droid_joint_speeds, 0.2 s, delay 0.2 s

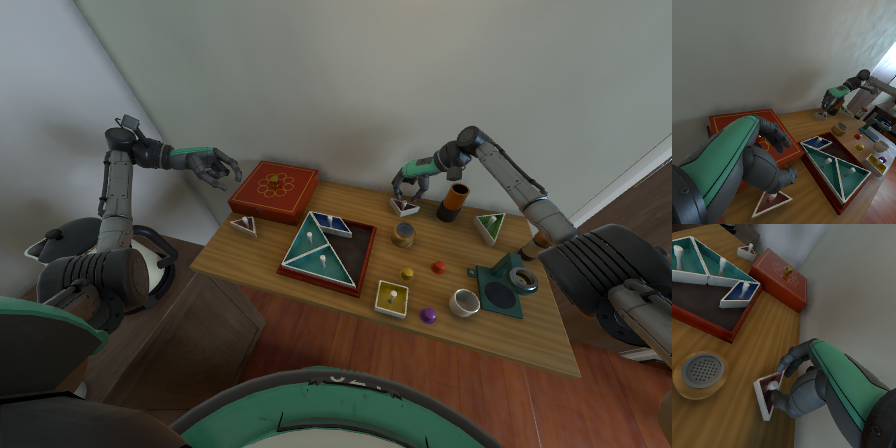R joints 61 20 -45 48 79 -71 -60, 615 -134 75, -1 0 -100, 35 94 0, 27, tips 15 26 124, 24 68 125, 6 68 125, -10 40 66, -22 39 60. L joints 39 30 15 58 79 -103 -16, 506 341 173, -33 -75 -57, -92 40 0, 30, tips 15 -24 124, 23 -69 125, 7 -69 126, -10 -41 66, -21 -39 59. Torso joints 341. Base. Head 8 48. Camera 95 10 543, 63 9 -77, 13 -99 -1

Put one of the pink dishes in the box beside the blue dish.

[0.00, -0.02, 0.00, -0.04, 0.00, 0.02, -0.03, 0.73, -0.001, 0.005, 0.000, 0.000, -0.010, 0.000, 0.000, -0.010, 0.000, 0.000, 0.000, 0.000, 0.000, 0.000, 0.000, 0.00, 0.00, 0.00, 0.00, 0.00, 0.00, 0.00, 0.69, 0.000, 0.000, 0.000, 0.000, 0.000, 0.000, 0.000, 0.000, 0.000, 0.000, 0.000, 0.000, 0.000, 0.000, 0.000, 0.000, 0.000, 0.000, 0.00, 0.00, 0.00]
